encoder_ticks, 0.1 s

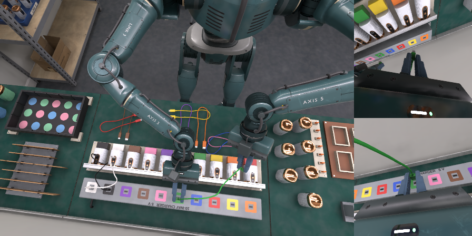R joints 78 29 -101 88 23 -58 -93, 646 -122 142, 80 -1 -60, -1 -100 0, 15. L joints 108 21 -118 106 60 -68 63, 533 69 216, 61 6 -79, 41 83 38, 11. Torso joints 424. Base. Camera 616 -124 825, -34 -4 -94, -10 99 -1
2938,2375,899,3045,2314,1390,994,15,3274,2287,711,3260,2730,1276,2765,11,424,0,0,2048

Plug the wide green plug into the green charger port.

2921,2365,893,3023,2295,1404,1004,0,3225,2307,737,3248,2715,1287,2956,0,422,0,0,2048
